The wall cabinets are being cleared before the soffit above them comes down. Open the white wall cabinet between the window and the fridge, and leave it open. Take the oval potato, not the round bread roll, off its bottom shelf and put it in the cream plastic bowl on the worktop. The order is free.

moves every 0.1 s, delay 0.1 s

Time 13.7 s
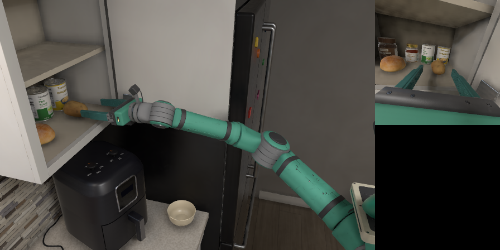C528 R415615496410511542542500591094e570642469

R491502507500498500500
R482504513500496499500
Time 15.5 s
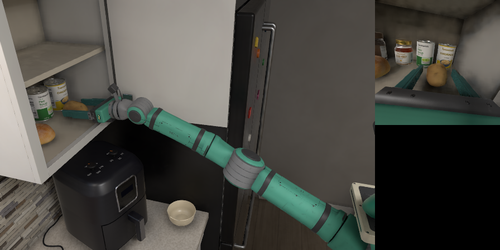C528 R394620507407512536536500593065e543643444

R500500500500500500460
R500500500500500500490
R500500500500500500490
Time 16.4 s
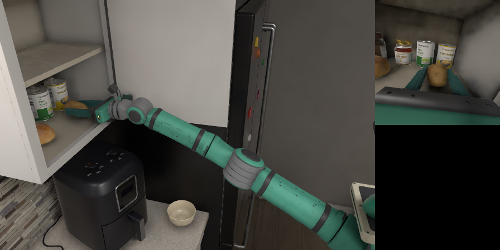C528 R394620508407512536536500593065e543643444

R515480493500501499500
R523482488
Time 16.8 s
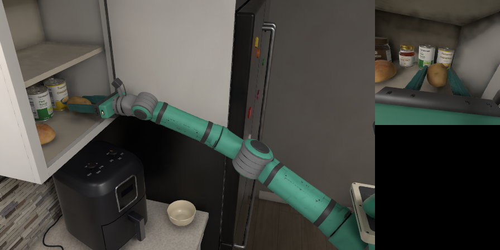C528 R404614502408513537538500593065e556640457

R535498476499501499500
R541499472499501498500e545489529
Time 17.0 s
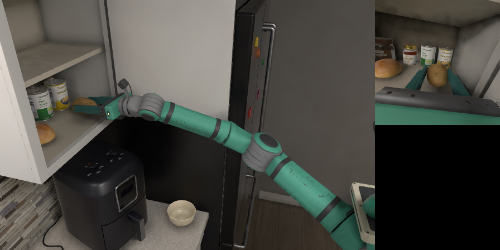C528 R409614498409514539539500592065e565638464

R544499470499502498500e543487524
R544500469499502498500
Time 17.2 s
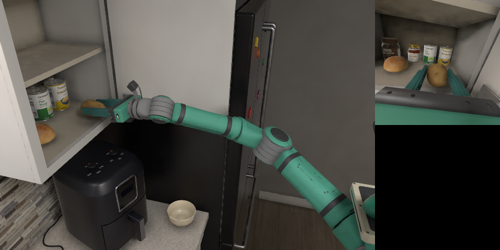C528 R419614491410515540540500591065e575636469

R545500470499502498500
R545502470499502497500e531496513
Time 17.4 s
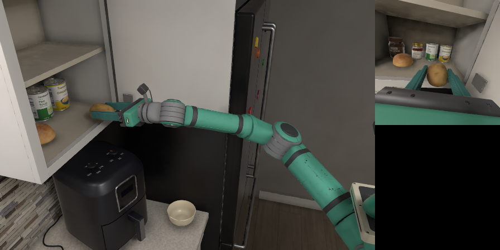C528 R429614485410516541542500591065e583634473

R544507471498503496500e525505513
R544512474497503496500
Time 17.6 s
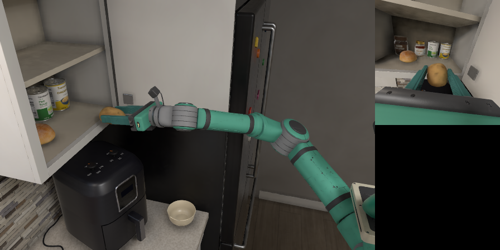C528 R439616478412519543544500590065e589635476

R543519477497503495500
R542526479497504494500
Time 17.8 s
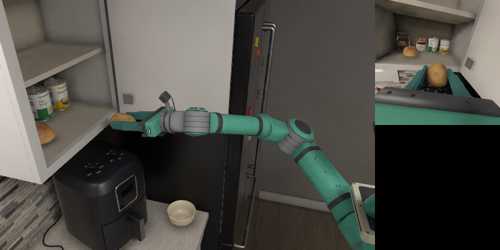C528 R449620473413522545546501589065e594635478

R538534483495505493500
R535540488494505492500
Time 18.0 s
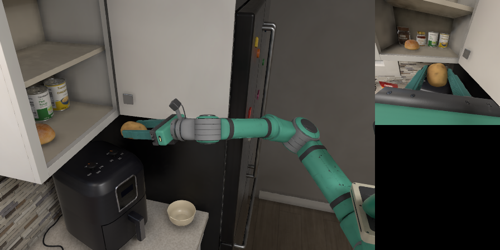C528 R457627469416528547550501587065e599635480

R531546493494504491500
R527550496494504490500
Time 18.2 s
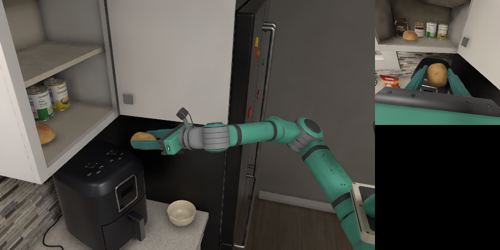C528 R464637468420535549552502585065e602636481

R523552499494505490500
R522552501494505491500e506508504
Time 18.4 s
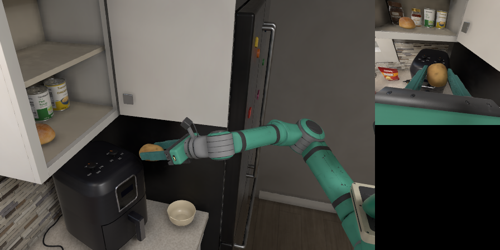C528 R469648467424542550556502583065e603639482

R522552502494505491500
R522552503494504491500
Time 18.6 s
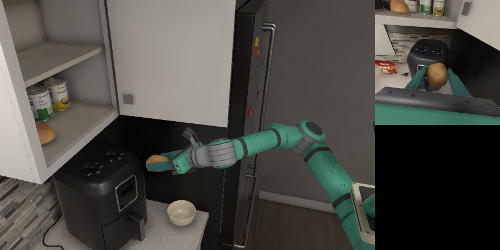C528 R475663468430551551559501581065e605641483

R522552505494504491500
R524550509494504491500
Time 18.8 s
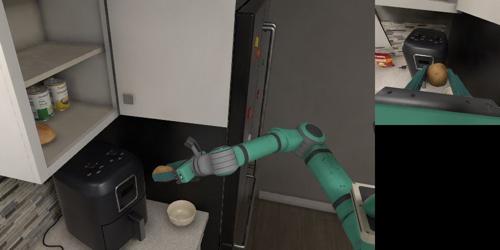C528 R479671469434556550561501579065e607645485

R524548512494503491500
R525547515493503491500
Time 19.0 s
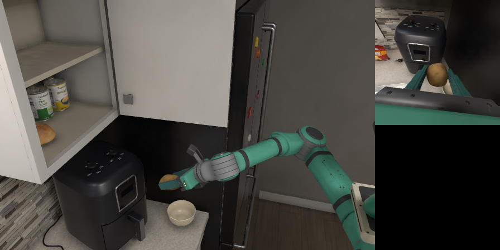C528 R484682471439562549563501578065e610649487

R526545519494502492500
R526543522494501492500
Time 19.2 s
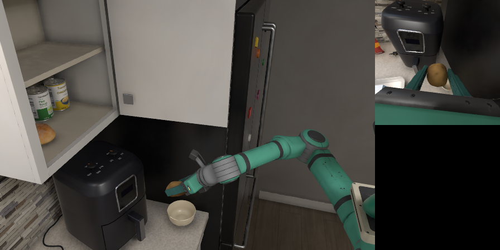C528 R490692475444568547565500576065e614654488

R526540525494501493500
R525539526494501493500
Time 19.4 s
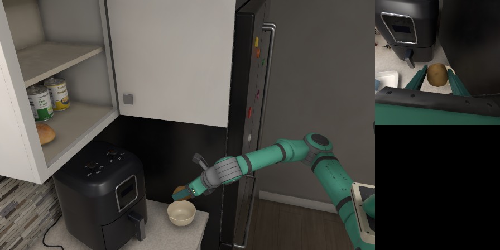C528 R496701481448573544565500576065e620658490

R521538524495500494500
R513537520497500496500
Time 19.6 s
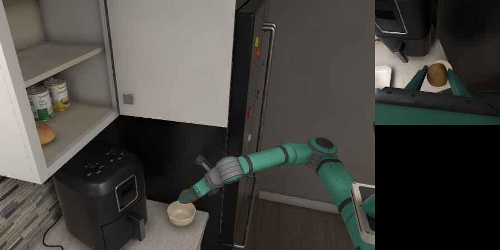C528 R500710486452577541565500576065e625663490

R506530512
R500521505
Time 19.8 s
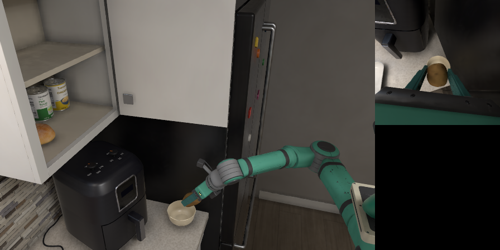C528 R502718489453578540565500576065e627667491

R499512502
R499506501
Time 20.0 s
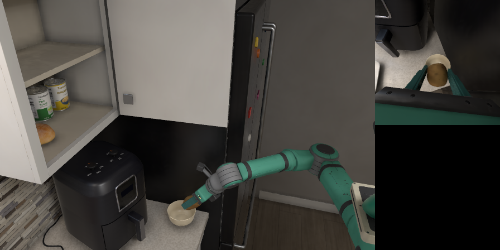C528 R502720490453578540565500576065e627669491

R499502500
hold
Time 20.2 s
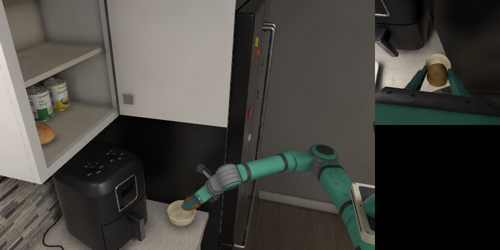C528 R501721490453578541565500576065e627670491

hold
hold
R494506506
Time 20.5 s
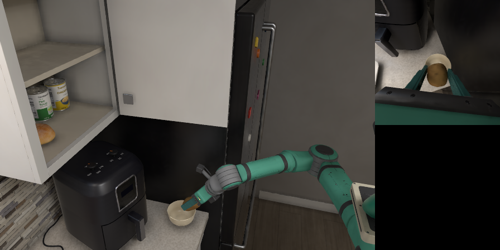C528 R501721490453578541565500576065e627670491

R488512512
R483516516
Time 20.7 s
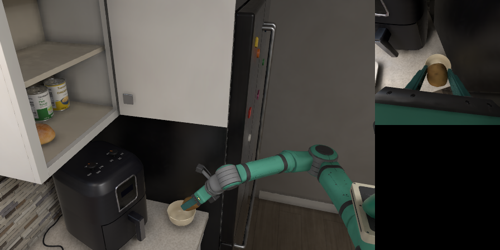C528 R499724492453579540565500576065e625671491

R483517517500500500500
R485520515
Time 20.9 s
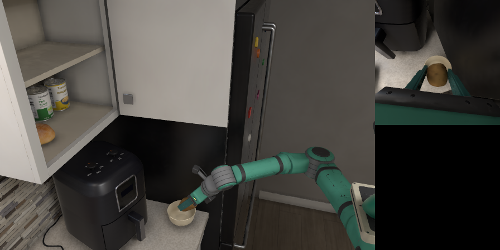C528 R496727495453579540565500576065e622674491

R489522512e492510499
R493522507
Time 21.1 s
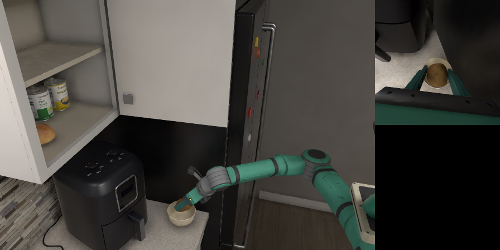C528 R493732498453579540565500576065e620676490

R497522503
R499519501
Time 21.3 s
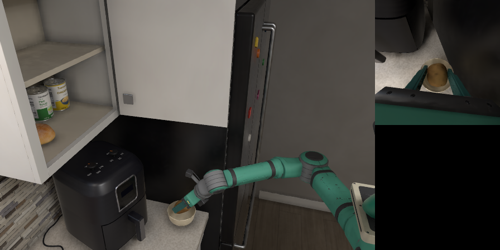C528 R491737499453579540565500576065e619679490

R500515500
R500511499
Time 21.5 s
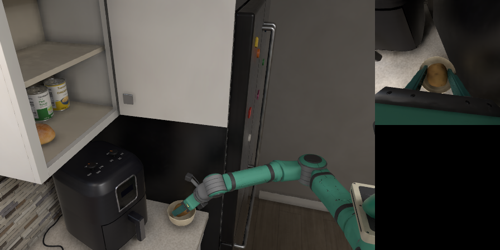C528 R491741500453579540565500576065e619681490

R500508500500500500510
R500505500500500500509
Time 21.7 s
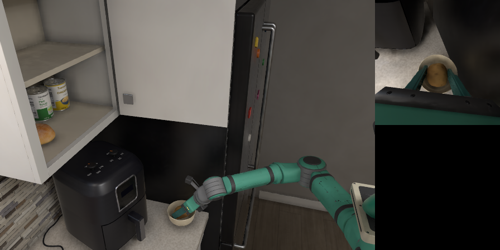C528 R491743500453579540565500576065e619683490

hold
R500501500
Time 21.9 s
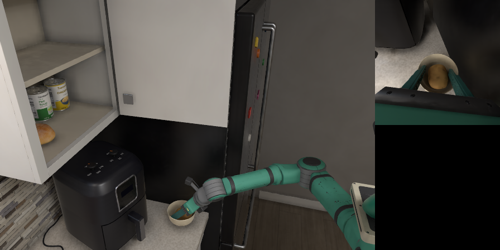C528 R491744500453579540565500576074e619683490

hold
hold
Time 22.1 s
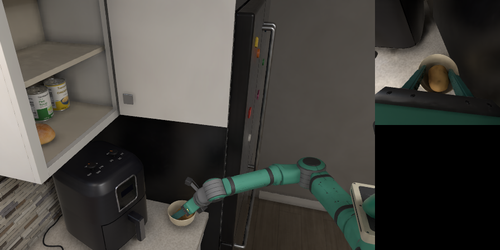C528 R491744500453579540565500576074e619683490

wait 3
R506491496
R512481491
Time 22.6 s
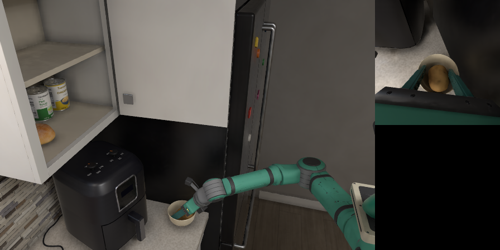C528 R492743499453579540565500576074e620683490

R516472486
R519467483
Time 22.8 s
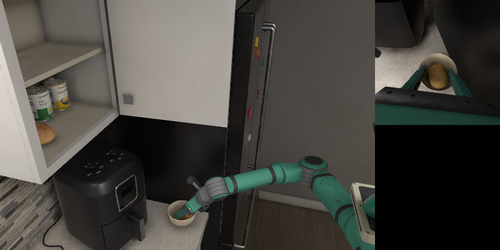C528 R495737496453578540565500576074e623679490

R521465482
R520466483500500500540e514475500
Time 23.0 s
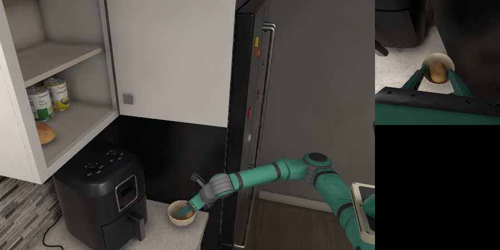C528 R499731493453578540565500576074e626675491

R517471485500500499540
R514478489499500499540
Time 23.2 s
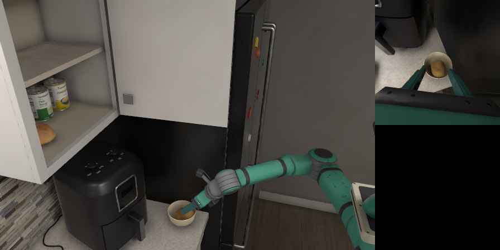C528 R503724489453578541565500576095e629669491

R507488494499500500518
hold
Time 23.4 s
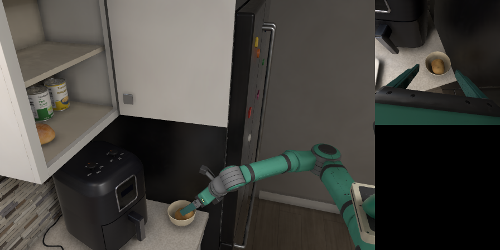C528 R506720487453579540565500576127e631668491

hold
hold
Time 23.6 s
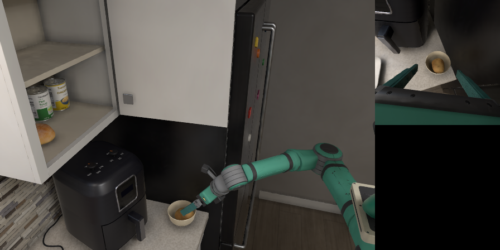C528 R506719487453579540565500576128e630668491

hold
hold
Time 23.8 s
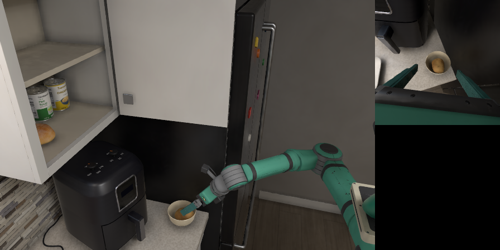C528 R506719487453579540565500576128e630668491

hold
hold
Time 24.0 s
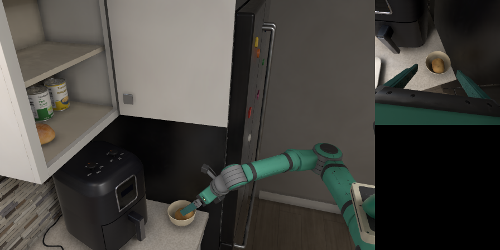C528 R506719487453579540565500576128e630668491

hold
hold
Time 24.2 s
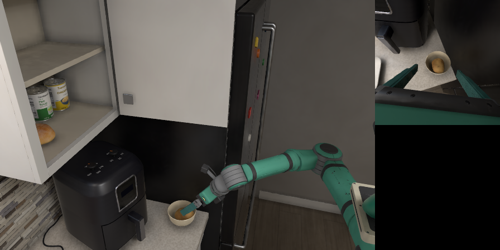C528 R506719487453579540565500576128e630668491

hold
hold
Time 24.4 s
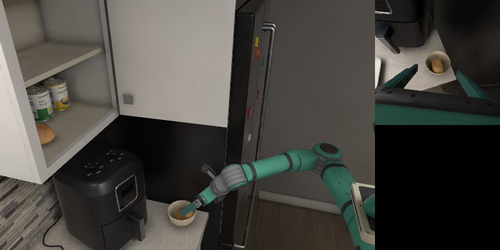C528 R506719487453579540565500576128e630668491

done
